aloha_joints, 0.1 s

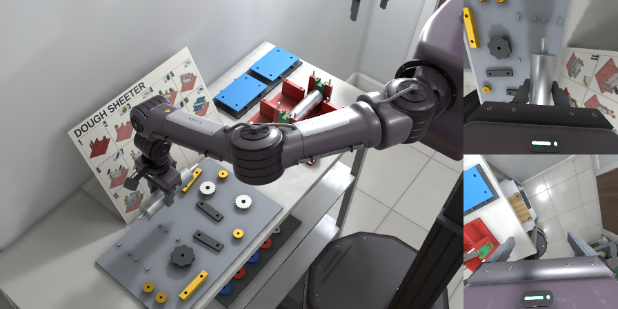R joints 129 65 -136 105 -76 12 -36, 446 -374 218, -1 0 -100, -33 -94 1, 110. L joints 91 63 -109 67 -73 7 5, 503 504 118, 0 1 -100, 100 0 0, 43. Torso joints 838. Base. Camera -117 969 1206, 41 -48 -77, -77 -64 0
[1.585, 1.101, -1.909, 1.171, -1.268, 0.116, 0.089, 0.39, 2.243, 1.143, -2.375, 1.832, -1.335, 0.204, -0.630, 1.00, 0.838, 0.000, 0.000, 0.000]

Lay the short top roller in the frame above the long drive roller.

[1.606, 1.129, -1.853, 1.368, -1.326, 0.060, 0.243, 0.30, 2.244, 1.146, -2.375, 1.835, -1.335, 0.203, -0.631, 1.00, 0.839, 0.000, 0.000, 0.001]
